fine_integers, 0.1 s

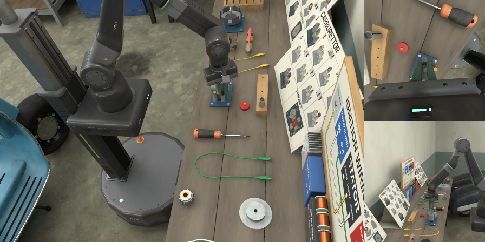R 497 29 908, 0 0 -100, -90 -44 0, 11. Base. Camera 635 -717 1732, -25 57 -78, 97 18 -18
49718,2856,90781,26640,-16618,28,1138,0,0,0

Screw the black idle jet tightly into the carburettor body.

49659,2905,90537,21581,-22793,13,37,-2,16,1
